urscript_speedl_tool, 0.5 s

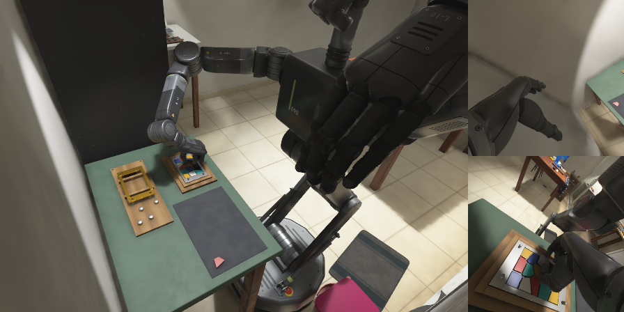R -108 732 806, 4 100 2, 88 -4 48, 6, tips 17 32 107, 18 61 108, 7 44 65, -10 43 57, -22 41 52. L 133 179 230, 0 100 0, 85 0 52, 96, tips 15 12 123, 21 -106 124, 4 -106 125, -13 -107 122, -28 -104 102. Base. Camera 756, 4 65 76, 100 -6 0

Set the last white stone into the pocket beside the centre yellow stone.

speedl(in_tool([0.000, 0.001, 0.009, 0.00, 0.00, -0.01]), a=5) # right
rq_move(255) # right
set_thumb([0.000, 0.000, 0.000]) # right
set_index([0.000, 0.000, 0.000]) # right
set_middle([0.000, 0.000, 0.000]) # right
set_ring([0.000, 0.000, 0.000]) # right
set_little([0.000, 0.000, 0.000]) # right
speedl(in_tool([-0.001, 0.000, 0.000, 0.00, 0.00, 0.00]), a=5) # left
rq_move(0) # left
set_thumb([0.000, 0.000, 0.000]) # left
set_index([0.000, 0.000, 0.000]) # left
set_middle([0.000, 0.000, 0.000]) # left
set_ring([0.000, 0.000, 0.000]) # left
set_little([0.000, 0.000, 0.000]) # left
set_base([0.000, 0.000, 0.000])
